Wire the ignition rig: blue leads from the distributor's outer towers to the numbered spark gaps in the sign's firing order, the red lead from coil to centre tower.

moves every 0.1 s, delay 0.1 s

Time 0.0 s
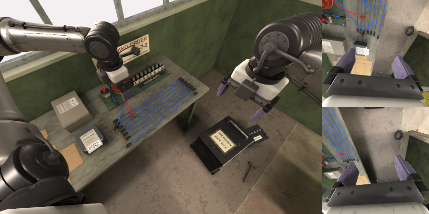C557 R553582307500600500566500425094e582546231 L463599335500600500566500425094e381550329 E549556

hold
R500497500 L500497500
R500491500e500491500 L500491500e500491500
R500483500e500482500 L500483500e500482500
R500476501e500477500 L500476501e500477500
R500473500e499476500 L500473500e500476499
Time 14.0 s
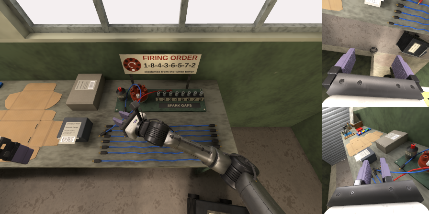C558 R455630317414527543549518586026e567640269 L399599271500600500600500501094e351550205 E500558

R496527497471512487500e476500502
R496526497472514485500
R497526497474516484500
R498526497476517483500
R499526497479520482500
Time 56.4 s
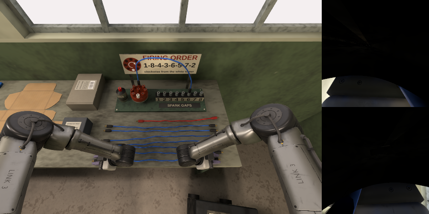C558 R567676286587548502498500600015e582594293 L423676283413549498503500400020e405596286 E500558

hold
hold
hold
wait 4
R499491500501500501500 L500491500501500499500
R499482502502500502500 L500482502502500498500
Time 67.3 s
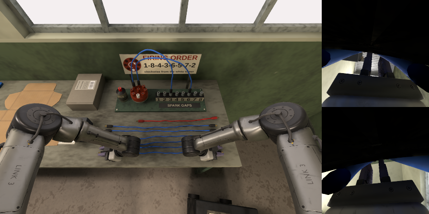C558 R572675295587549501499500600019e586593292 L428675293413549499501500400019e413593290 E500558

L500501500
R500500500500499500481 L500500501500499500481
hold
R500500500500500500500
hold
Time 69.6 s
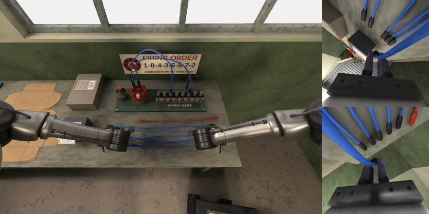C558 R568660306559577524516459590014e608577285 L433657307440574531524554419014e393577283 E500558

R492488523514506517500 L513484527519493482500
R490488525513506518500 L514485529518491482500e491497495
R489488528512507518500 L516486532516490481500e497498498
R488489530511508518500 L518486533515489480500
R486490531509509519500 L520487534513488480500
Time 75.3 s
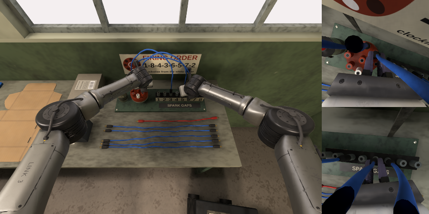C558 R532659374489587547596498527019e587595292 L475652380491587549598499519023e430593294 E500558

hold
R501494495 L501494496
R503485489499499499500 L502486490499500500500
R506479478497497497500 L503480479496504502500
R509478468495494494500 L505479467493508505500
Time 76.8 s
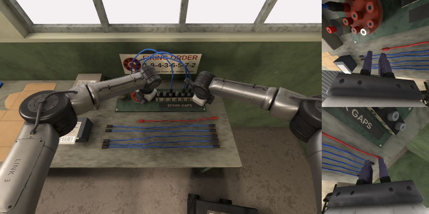C558 R555649348529595512555473579019e598578290 L474646349465594506576532443019e429584296 E500558

R521501488488484483500 L496504483483519513500
R521501489488485483500 L495505484484519513500
R521502490488485483500e495493502 L496506484484519513500
R521504490488485483500e494494502 L496508485483519514500e517502501
R521509492488484484500 L496513486483519514500e518505500
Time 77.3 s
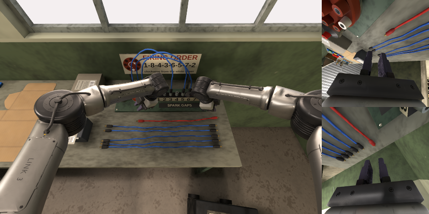C558 R567650342556583504521481596019e596575291 L472649340443582495542523412019e436584297 E500558

R521515494488484484500 L496518488484519513500e518509499
R520524497489486484500 L497526490485518512500e521516498
R517531501491487486500 L498532493487516511500e523521496
R513529503493490490500 L498530495490512509500
R509522502495493493500 L499522497493508506500
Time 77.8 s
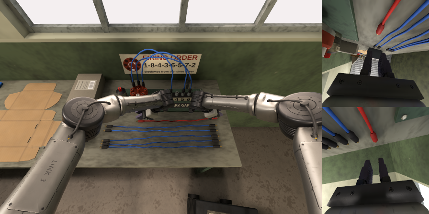C558 R576663341574567507493498600019e589582293 L470663336426567495510504401019e447593295 E500558

R504513502498496496500e495512500 L499512499496504503500
Re500507499 L500504500
R500500500500500500500 L500501500
hold
hold
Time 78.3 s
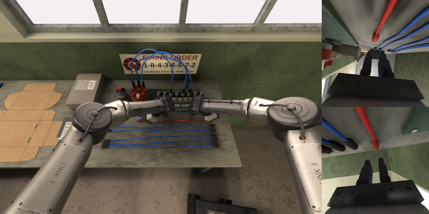C558 R578666341576564508490500599019e588586293 L470666335424564496506500400019e449596294 E500558

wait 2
R500502501500500497500
R500504502501500494500
R498507502501500491500
R498508503501501488500
R498509503501501488500
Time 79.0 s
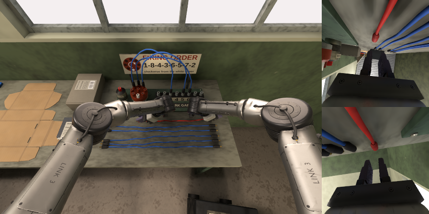C558 R577668342582556508490500600019e581590294 L470666335424564496506500400019e449596294 E500558

R498509502501500491500
R499510501500500494500
R500510500500500497500
R500510500e498513497
R500510500e501513496
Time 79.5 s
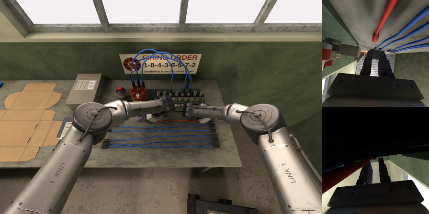C558 R577673343589545508491500600019e575598294 L470666335424564496506500400019e449596294 E500558

R500507500e501509497
hold
hold
R500500500500500500481
hold
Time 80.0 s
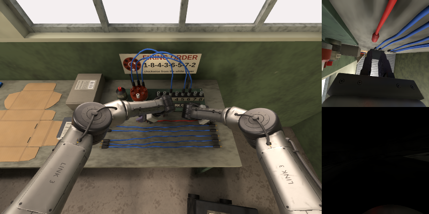C558 R577675343589545508491500600019e575600293 L470666335424564496506500400019e449595294 E500558

hold
hold
hold
hold
hold
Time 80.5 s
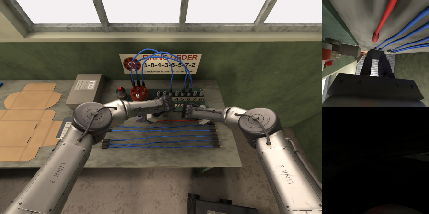C558 R577675343589545508491500600014e575600293 L470666335424564496506500400019e449595294 E500558

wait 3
R500494500500500501500 L500500500500501502523
R500488500500500504500 L500500500500501503500
R501487500499500509500 L501500500499500505500
R501491500499500514500 L502499500499500508500
R501493500499500517500 L503499500500500510500
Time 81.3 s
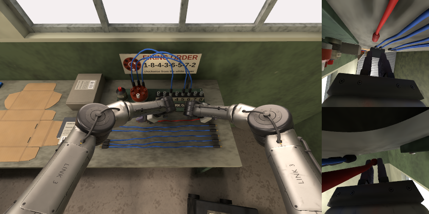C558 R577671343582556508490500600014e583594293 L470666335419558496505500400025e453597293 E500558

R500493500498500517500 L502499499500500510500
R499495500498500514500 L501499500499500509500
R499497501499500510500 L501499500500500508500
R499499500500500505500
R500499500
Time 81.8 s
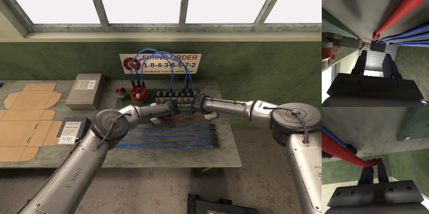C558 R576669343568573507490500600014e592590291 L471665335411546495505500400042e460601291 E500558

hold
hold
hold
hold
hold
L499503501500500500477
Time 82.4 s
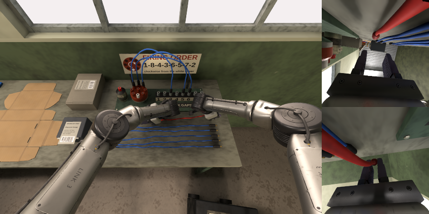C558 R576668343568573507490500600014e592589291 L471665335411546495505501400042e460601291 E500558

L499505502
L500507502500500499500
L500507502500500498500
L500506502
L500506503500500499500
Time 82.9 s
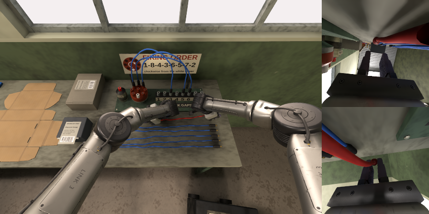C558 R576668343568573507490500600014e592590291 L471668336412547495506500400019e462603290 E500558

L500506502500500499500
L500507501500500499500
L500509501
L500510501
L500511500
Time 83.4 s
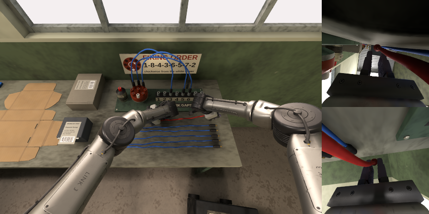C558 R576668343568573507490500600014e592590291 L471673337413548495506500400019e465607288 E500558

L500510500
L500506500
hold
hold
L500499500500500500481
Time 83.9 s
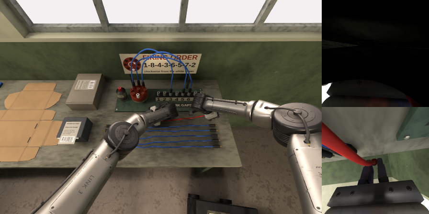C558 R576668343568573507490500600014e592590291 L471676337413548495506500400019e467610286 E500558

hold
L500500500
hold
hold
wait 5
R499500500500500501500 L500492500501500499500
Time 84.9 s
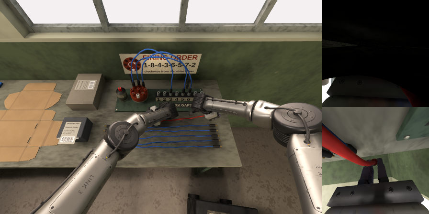C558 R576668343568573507490500600014e592590291 L471675337413548495506500400014e467609286 E500558

R498498499502501502500 L499483500502500498500
R494491500506502506500e509490498 L495479501507500494500e469469519
R489485500510503510500 L493480501512500489500
R485480500513504513500 L491479500516499485500
R481478499515504515500 L491478499518499483500
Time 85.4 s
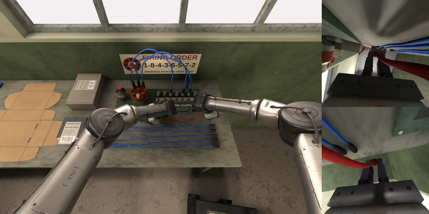C558 R573664343560579513494488599014e598585289 L469667337419558503506513401014e448594295 E500558

R478478499516505517500 L489477499520498482500
R476480499516506517500 L487478499520498481500
R473482499515507517500 L485479499519497481500
R469483499515507518500 L484480499518497481500
R466485500514508518500e505499497 L484480500517496480500
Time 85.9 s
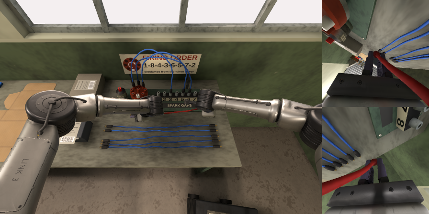C558 R560653342536587532513461591014e607582285 L462655336442577525520544412014e420581294 E500558

R465486500513509518500 L483481501517495480500
R460486500512509519500 L481482503516494479500
R457487500510510519500 L481483504514493478500
R454488501508511519500e485507507 L480484506512491478500e458496480
R450490503507512520500e481509509 L480486509510490478500
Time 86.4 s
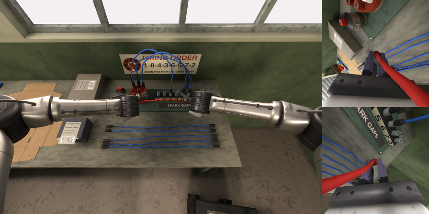C558 R539646342513587547544452576014e603585287 L452645338470584545548554431014e394578284 E500558

R447490506505513520500e474512511 L482487512508490477500
R443492508504513520500e468514512 L484490513507489477500
R439495511502513519500e460515513 L487494515505488478500
R437497515501514518500e453515513 L490497517503487479500
R437498520500514517500 L493498520502488480500
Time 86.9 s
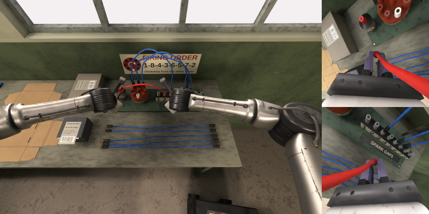C558 R508642346494585552575470558014e584592293 L444640344495585552580535452014e381580275 E500558

R438500523500513516500 L493499523501488481500
R442500527499512515500 L493500527500488482500
R448501530499511513500 L494501531500489484500
R460502531500508510500 L496502530500492489500
R471504528500505506500 L498504526500495493500
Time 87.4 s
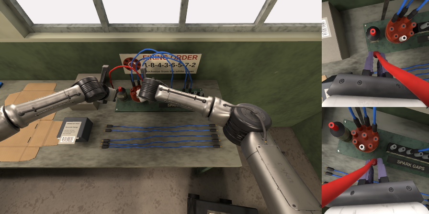C558 R477641360483583553592494539014e554598295 L440640359511584554596506471014e382585275 E500558

R482507525500503503500 L501507523500497496500e514504510
R488509522 L504510522500498498500e517504512
R493510520501500500500 L504510521e517505511
R495509517501500500500 L504509517e515505509
R498505510 L503505509
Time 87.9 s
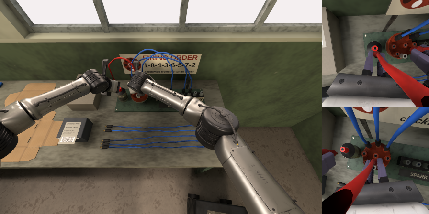C558 R469646372481582554594499535014e536598292 L441644371513583554597500476014e391588280 E500558

L501502503
R501500501
hold
hold
hold
hold
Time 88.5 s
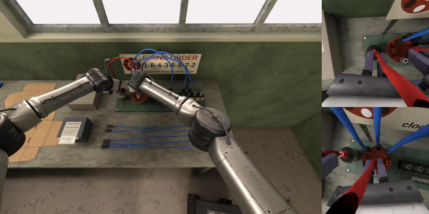C558 R468647373481582554594498535014e535598292 L441645372513583554597501476014e391588281 E500558

R501501501 L500501500
R500502501 L499503501
R500504501 L499505501
R500507500 L500507500
R500510499 L500510499
R501512499 L500512498
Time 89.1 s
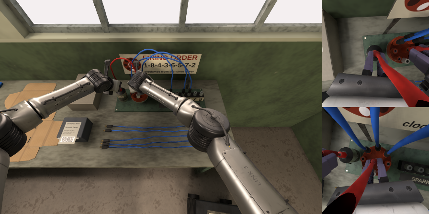C558 R468649374481582554593498535014e534599291 L441647373513583554597501476014e392589281 E500558

R501513497 L499514497500500500500
R502514496 L499514496
R502513496 L499515495
R502512495 L499516495
hold
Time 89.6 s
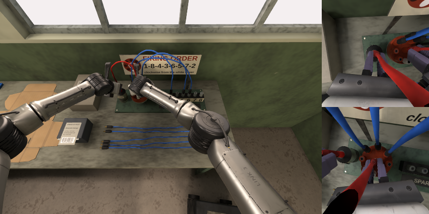C558 R468651373480581556594498535014e535601290 L441649372514581557597500475014e391591280 E500558

hold
hold
R502511496 L499510495
R501505498 L499505497
R501500500 L500499499
R500499500 L500498500
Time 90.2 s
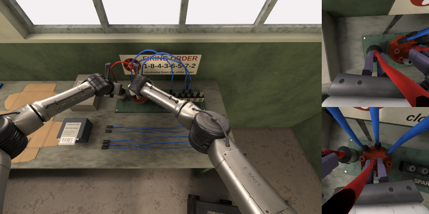C558 R468651373480581555593498536014e534600290 L441649372514582556597500476014e392591280 E500558

R500498500
hold
hold
R500500500 L500500500
hold
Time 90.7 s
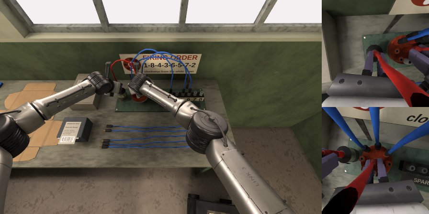C558 R468651374481582554594498535014e533600291 L441649373513583555597501476014e392591281 E500558

hold
hold
R500500500500500500510 L500500500500500500510
R500500500500500500505 L500500500500500500505
hold
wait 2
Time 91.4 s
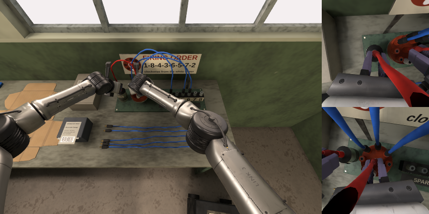C558 R468651374481582554594498535019e533600291 L441649373513583555597501476019e392591281 E500558

hold
R501497498 L500497498
R502490493 L498490493
R505484486499499498500 L496483485499501501500
R510480476497497495500 L493479475496503504500
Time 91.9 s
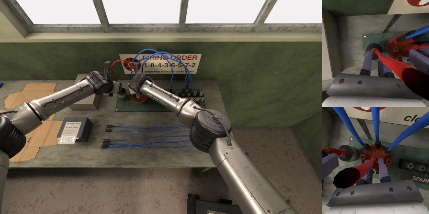C558 R469647370482582554593497536019e539599292 L440645369513583554597501475019e389589279 E500558

R516481469494495491500 L492482468493506509500
R527488466490492487500 L491488466490510513500
R537495469487490484500 L492496469487512516500
R546502474486488481500e530489505 L494502474486513518500
R549506479486487480500e527488503 L496506479485513519500e509487511
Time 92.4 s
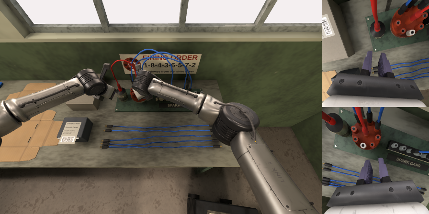C558 R485642354497593537584483551019e557595296 L436640353500593536589517457019e383581276 E500558

R550507481485488480500 L496508481485513519500
R550507481485488480500 L495508482485513519500
R550507481485488480500 L495508481485513519500
R551507481486488480500 L495508481485513519500
R551507481486488480500 L495507482485513519500
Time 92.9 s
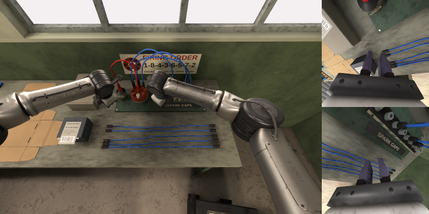C558 R512645345526595515561472574019e570591296 L434644343472595513566529431019e391577282 E500558

R550506481485488480500e519491499 L495506483485513519500
R550506482485488480500 L495506483486513519500
R550505482486488480500e518484499 L495507483486513519500
R551506481486488480500e514475501 L496507482486513518500e519498510
R550506482485488480500e508472502 L496508483486512518500
